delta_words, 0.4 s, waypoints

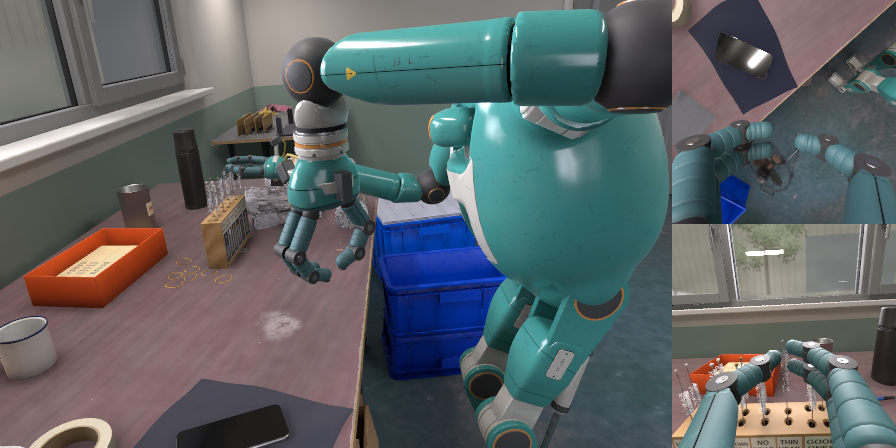R -293 304 1300, -99 -10 10, 10 0 100, 5, tips 0 -11 145, 12 10 147, -12 11 147. L -28 274 568, -2 100 1, 78 1 63, 20, tips 0 19 130, 12 -18 131, -12 -18 131. Base. Camera 1273, -3 35 94, 100 8 0

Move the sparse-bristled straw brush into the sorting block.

R left 2 down 29 away 1 tipright 1 close 5t500508497i500492497m500494498 L right 0t500501500i500500500m500500500 B500500500
